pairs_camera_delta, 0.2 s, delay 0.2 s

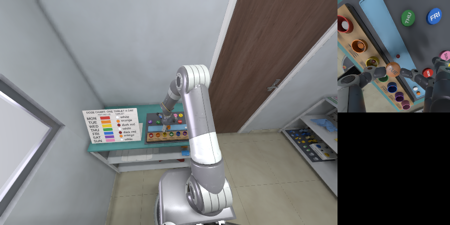R -4 127 998, 3 61 79, 48 -70 53, 32, tips 0 -30 158, 30 105 171, 0 25 161, -30 105 171. Base. Camera 920, 0 -65 -76

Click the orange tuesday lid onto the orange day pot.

position x=-69 y=+36 z=-32 rotation rx=-0.2 ry=-0.1 rz=+0.0 grip=-15 thumb thumb_x=+0 thumb_y=+12 thumb_z=-5 index index_x=+0 index_y=-5 index_z=+3 middle middle_x=+0 middle_y=-18 middle_z=-9 ring ring_x=+0 ring_y=-6 ring_z=+3 | base forward=+0 left=+0 turn_left=+0.0
